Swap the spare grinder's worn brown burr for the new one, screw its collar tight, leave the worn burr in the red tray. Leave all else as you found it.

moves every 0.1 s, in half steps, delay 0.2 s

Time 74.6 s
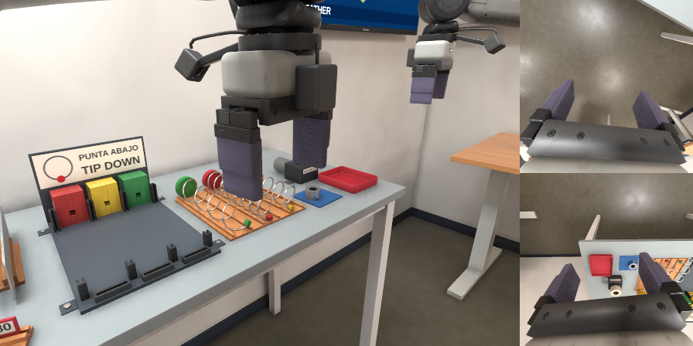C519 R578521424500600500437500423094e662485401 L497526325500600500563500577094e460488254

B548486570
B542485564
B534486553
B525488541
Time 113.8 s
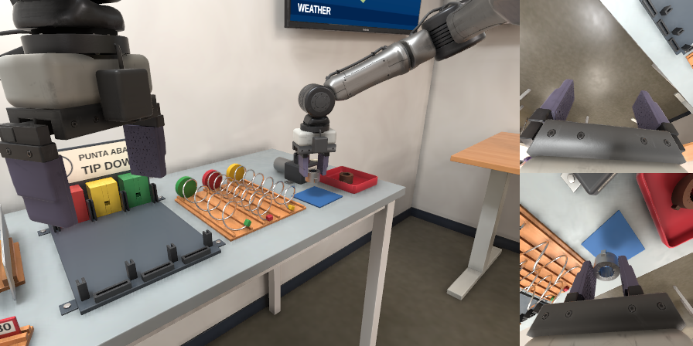C519 R528565443499600500599501512038e603485442 L462526317500600500535500594094e449488237

R491482609500594500500
R493492599500580500500
R493500580500560500500
R497510552502536501500
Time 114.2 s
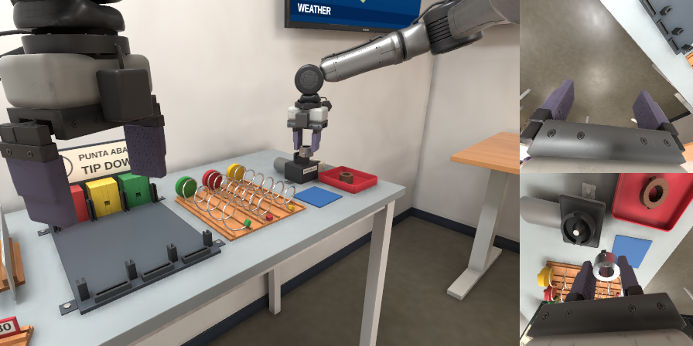C519 R527556463500600500583500445038e601484442 L462526317500600500535500594094e449488237

R498516529503516499500
R500512513
hold
hold
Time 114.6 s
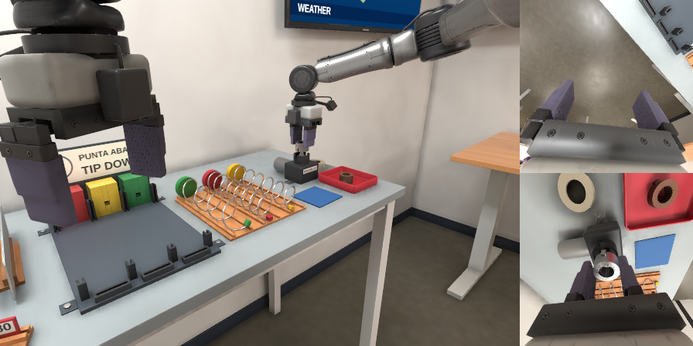C519 R526558476500600500563500422038e597488443 L462526317500600500535500594094e449488237

hold
R500502500
R500506500
R498510499
R500512500
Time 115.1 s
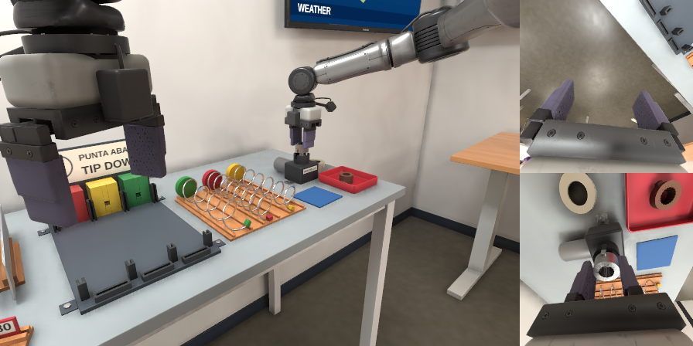C519 R526559476500600500563500422038e596488443 L462526317500600500535500594094e449488237

R500512500500502500500
R500510500
R500510500
R500510500
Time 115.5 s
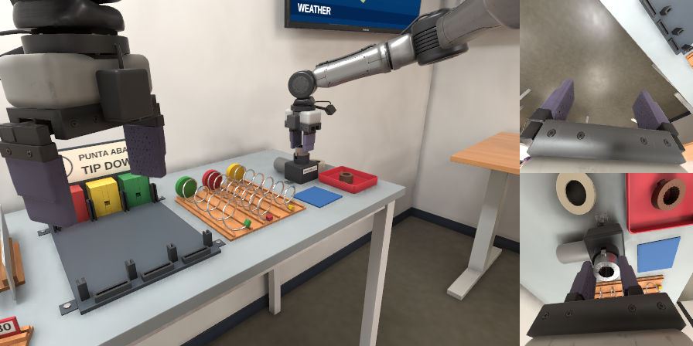C519 R526561476500600500563500422038e596490442 L462526317500600500535500594094e449488237

R500510500500500500515
hold
hold
hold
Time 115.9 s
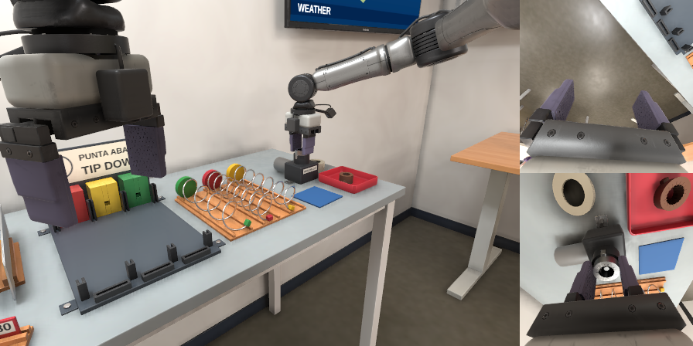C519 R526563476500600500562500422038e595490442 L462526317500600500535500594094e449488237

hold
hold
hold
hold
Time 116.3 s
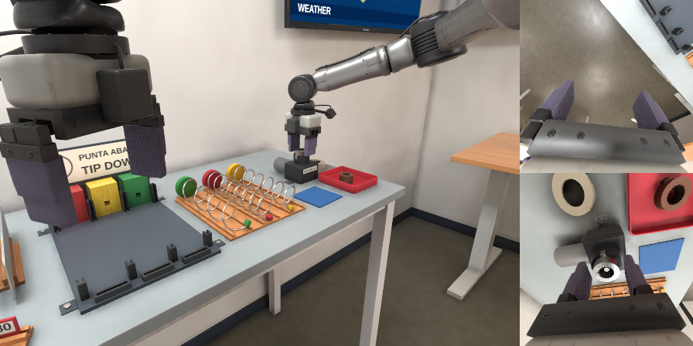C519 R526563476500600500562500422053e595491442 L462526317500600500535500594094e449488237

R501484503500494500518
R506474508500486500500
R519482530500468500500
R535502550500450500500
R548522568500430500500
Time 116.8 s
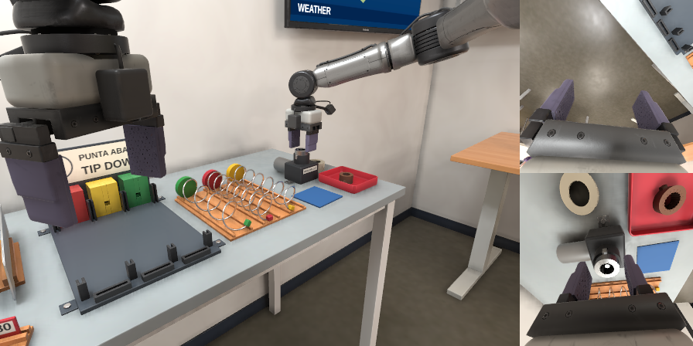C519 R527560477500600500568500427054e596489442 L462526317500600500535500594094e449488237

R552538575500420500500
R545546565500424500500
R532546547500438500500
R520540528500460500500
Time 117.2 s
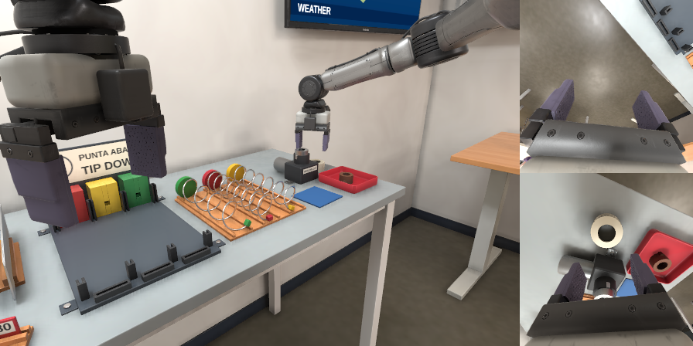C519 R537566492500600500595500469071e596491442 L462526317500600500535500594094e449488237

R508530513502482501500e488510498
R502516505502494501500
hold
hold
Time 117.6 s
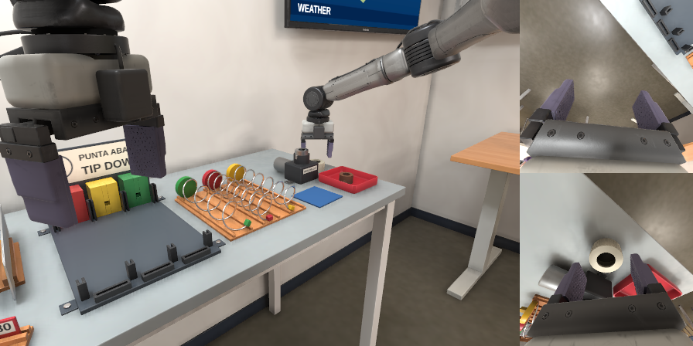C519 R540573497499600500600501494071e592495442 L462526317500600500535500594094e449488237

hold
R499516497
R498532499501500498500
R499540497
R500534500500500500472
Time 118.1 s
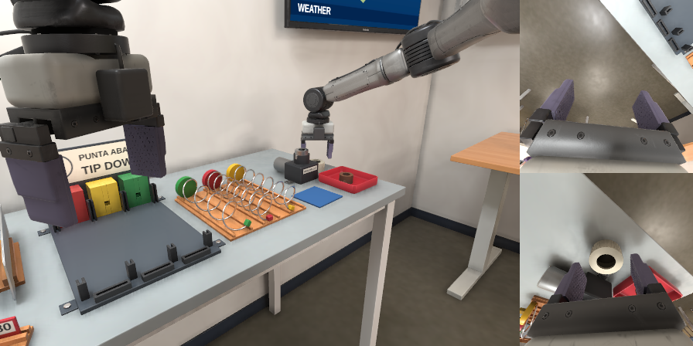C519 R540575497499600500600501494071e591496442 L462526317500600500535500594094e449488237

R500524500
R500514500
hold
R500502500
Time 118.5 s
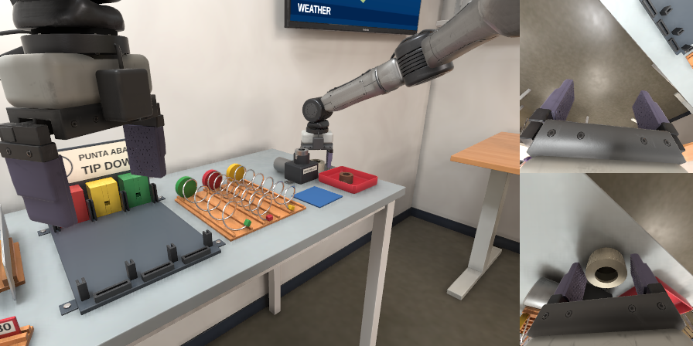C519 R540582497500600500600500494067e588500441 L462526317500600500535500594094e449488237

hold
hold
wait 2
R500472500500490500500
R499440497500476500500
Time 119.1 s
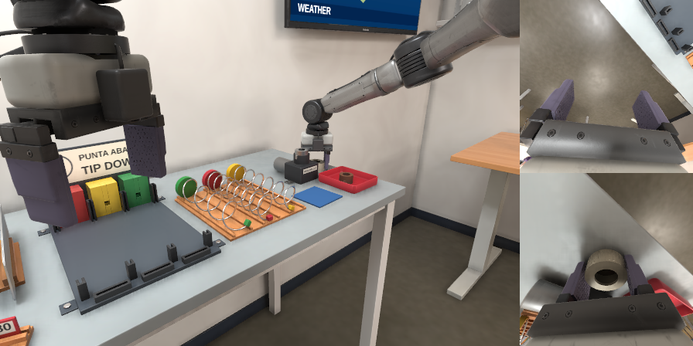C519 R540582497500600500600500494054e587501440 L462526317500600500535500594094e449488237

R493404491500444500500
R483388475500416500500
R465402450500406500500
R451434428498408499500
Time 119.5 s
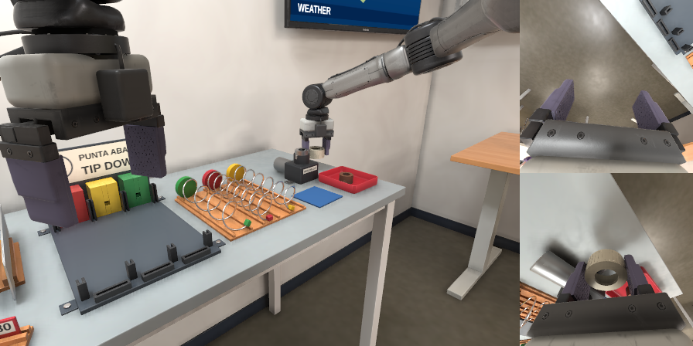C519 R539568495500600500597500524054e593494442 L462526317500600500535500594094e449488237

R444472417498418499500
R448500425498434499500
R467520450500462500500
R485528478499486502500
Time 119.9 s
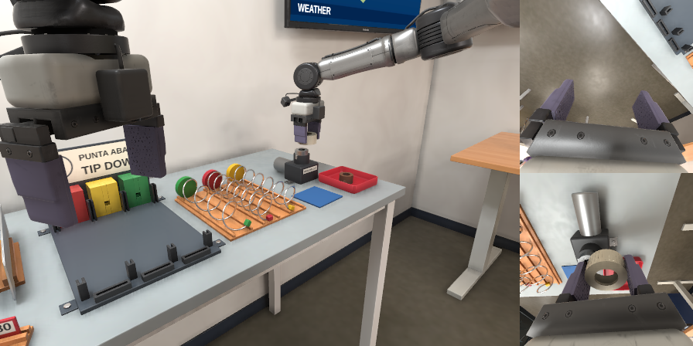C519 R529556480500600500564500577054e598487443 L462526317500600500535500594094e449488237

R496520494
R498508499500500500500
hold
hold
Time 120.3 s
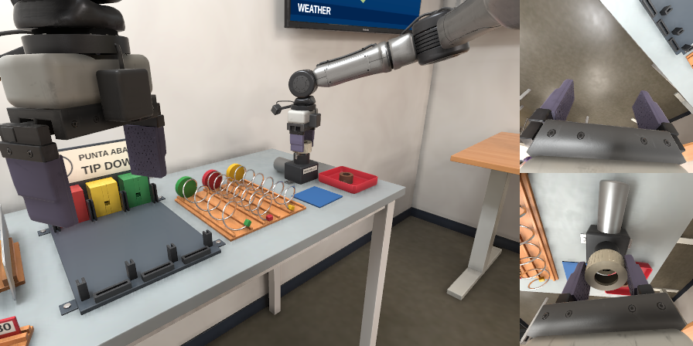C519 R526560476500600500555500584054e596489442 L462526317500600500535500594094e449488237

hold
R502504501
R502508501
R500512500
R500512500
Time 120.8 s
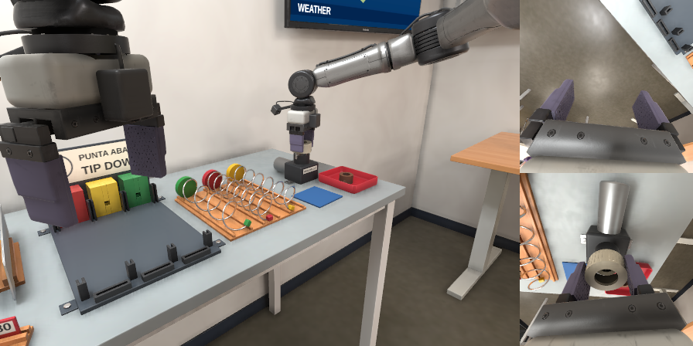C519 R526561476500600500555500584054e596489442 L462526317500600500535500594094e449488237

R500512500
R500510500
R500506500
hold
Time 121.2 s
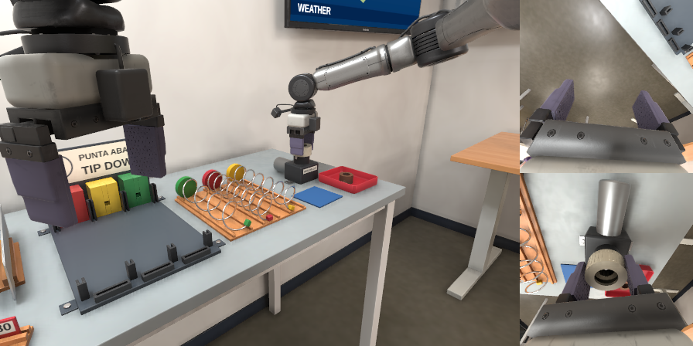C519 R526563476500600500555500584054e596490442 L462526317500600500535500594094e449488237

hold
R500504500500538500500e497496501
R500502500500578500500
R500502500500604500500
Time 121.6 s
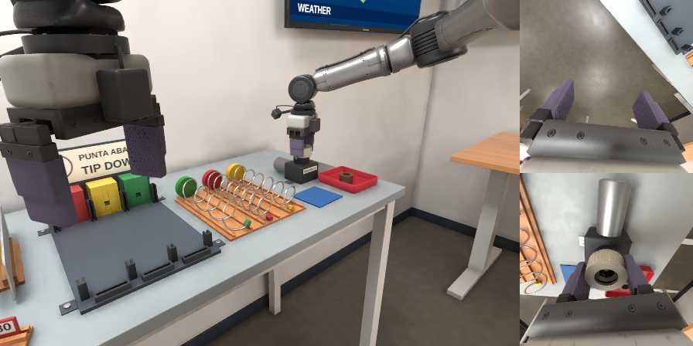C519 R526564476500600500557500582054e595491442 L462526317500600500535500594094e449488237

R500502500500614500500
R500502500500618500500
R499502502500620500500
R499502502500620500500
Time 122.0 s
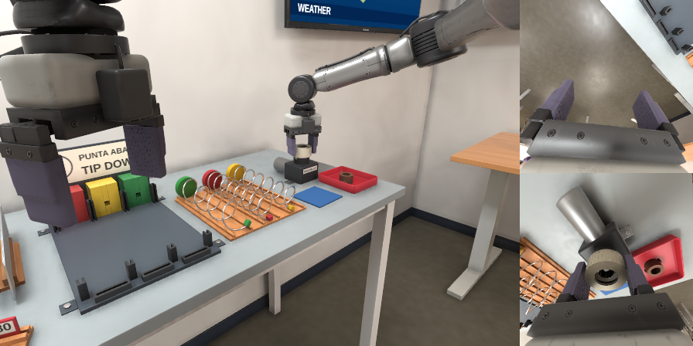C519 R526564476500600500598500519054e595490442 L462526317500600500535500594094e449488237

R499502502500620500500
R499502502500618500500
R499502502500620500500e497494501
R499502502499620502500
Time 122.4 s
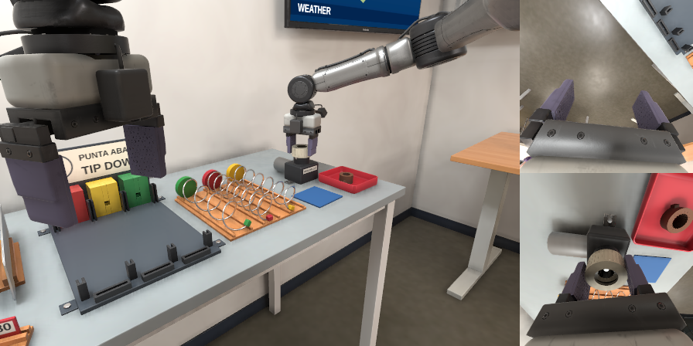C519 R525564476500600500578500437054e595491442 L462526317500600500535500594094e449488237

R501502503499620502500
R501502503500618500500
R501502503500620500500
R501502503499620502500
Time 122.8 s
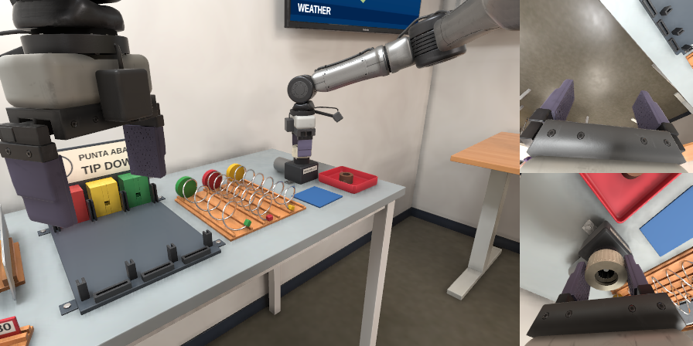C519 R525564476500600500502500400054e595491442 L462526317500600500535500594094e449488237

R501502503500618500500
R501502503500620500500
R502502501502620501500
R502502501502620501500
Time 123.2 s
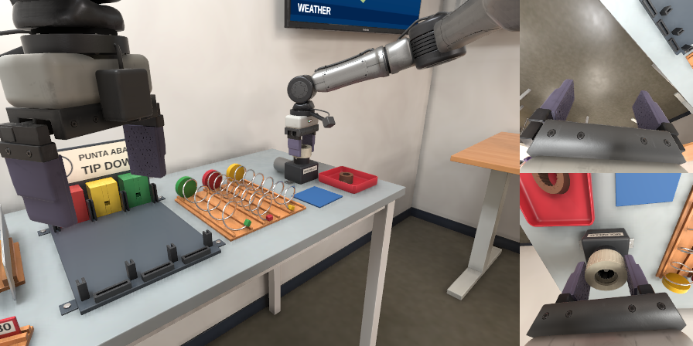C519 R525564476500600499424500435054e595491442 L462526317500600500535500594094e449488237

R502502501500620500500
R502502501500618500500
R502502501502618501500
R502502501500618500500e502492501
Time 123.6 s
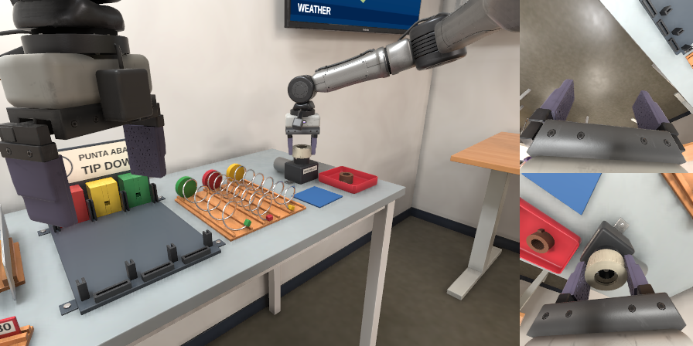C519 R526564476500600499401500517054e595492442 L462526317500600500535500594094e449488237

R502502501500618500500
R500502500500620500500
R500502500500616500510
R500502500500602500500
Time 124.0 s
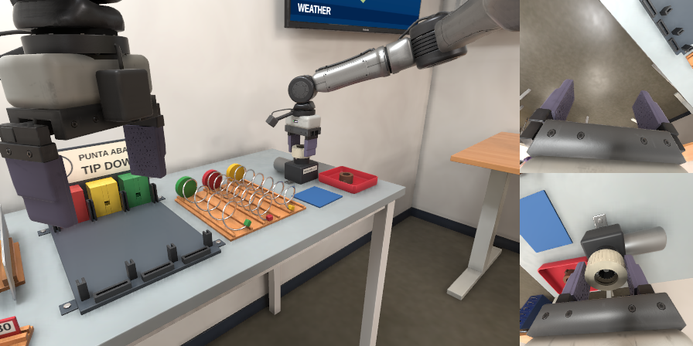C519 R526564476500600500449500586054e595491442 L462526317500600500535500594094e449488237

R500502500500580500500
R500502500500546500500
R500502500500516500500
hold
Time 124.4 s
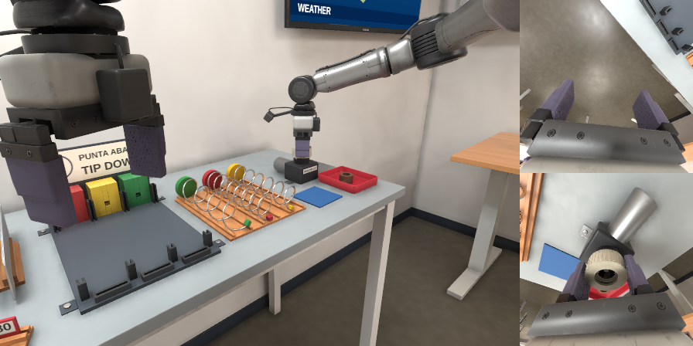C519 R526564476500600500515500599058e595492442 L462526317500600500535500594094e449488237

R500500500500500500500
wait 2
R500500500500460500500
R500498500500420500500
R500498500500396500500
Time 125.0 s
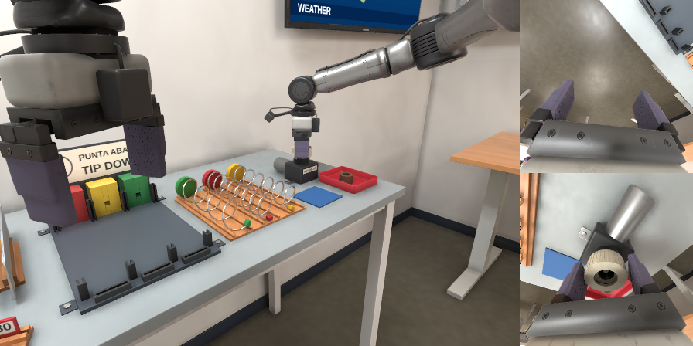C519 R526564476500600500515500599064e595492442 L462526317500600500535500594094e449488237

R500500500500388500500
R500500500500384500500
R500500500500382500500
R500500500500382500500
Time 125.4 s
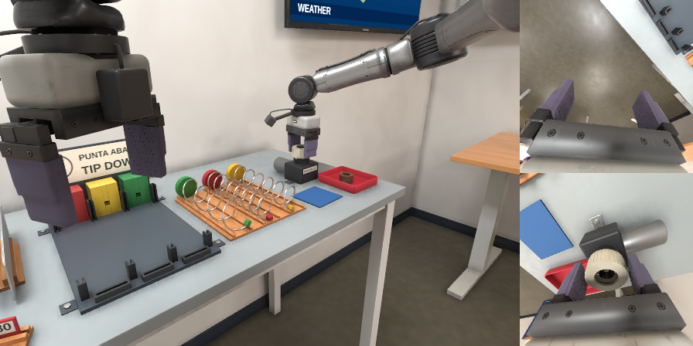C519 R526564476500600500442500581064e595492442 L462526317500600500535500594094e449488237

R500500500500380500500e497494501
R500500500500380500500
R499498502500382500500
R499500502500382500500
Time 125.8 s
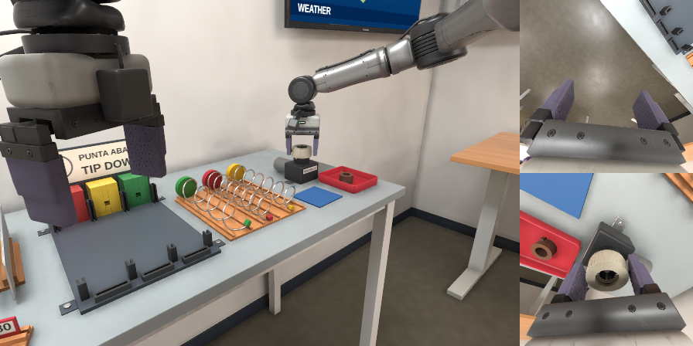C519 R526564476500600500400500507064e595492442 L462526317500600500535500594094e449488237

R500500500500382500500
R500500500500380500500
R500500500500380500500
R500500500500382500500
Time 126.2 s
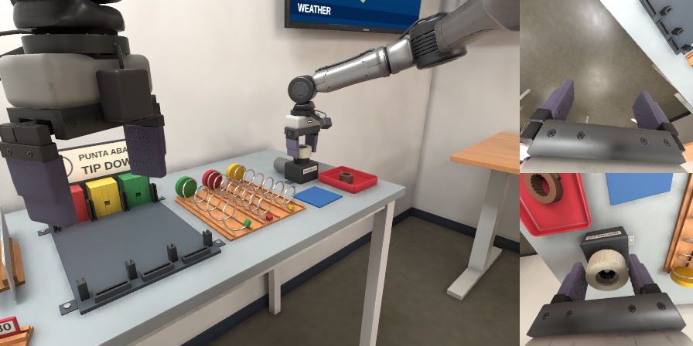C519 R526564476500600500430500428064e595491442 L462526317500600500535500594094e449488237

R500500500500382500500
R498500499500382500500
R498500499500380500500e497492501
R500500500500380500500
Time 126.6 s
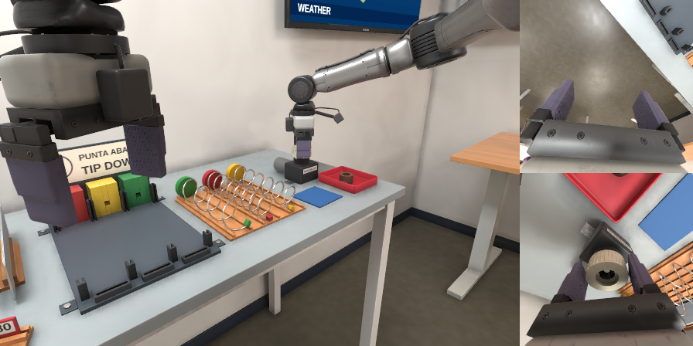C519 R526564476500600500510500401064e595492442 L462526317500600500535500594094e449488237

R499498502502382501500
R500502500500382500500
R501502498500382500500
R500500500500382500500
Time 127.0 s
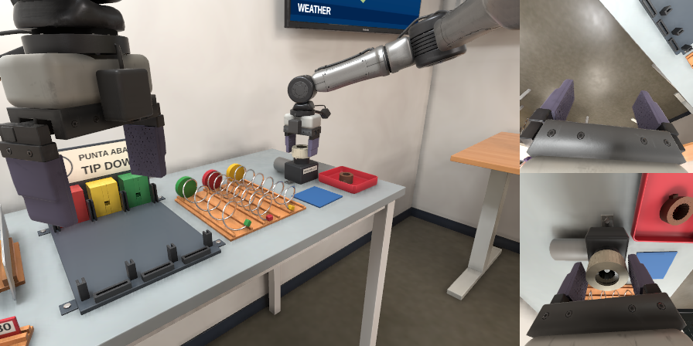C519 R525564476500600500583500444064e595491442 L462526317500600500535500594094e449488237

R500498500500382500500
R500500500500380500500
R500500500500384500479
R500500500500398500500
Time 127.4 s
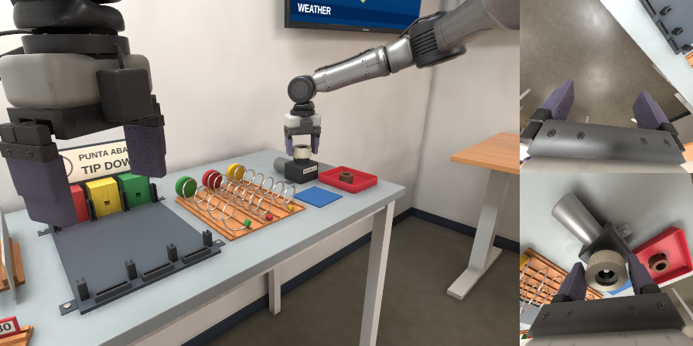C519 R526564476500600500596500528064e595491442 L462526317500600500535500594094e449488237

R500500500500418500500
R500500500500454500500
R500500500500484500500
hold
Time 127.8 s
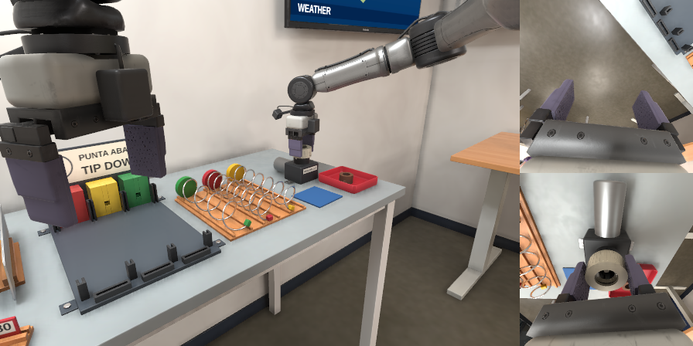C519 R525564476500600500557500582055e595491442 L462526317500600500535500594094e449488237

hold
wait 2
R500500500500538500500
R500500500500580500500
R500500500500604500500e497496501
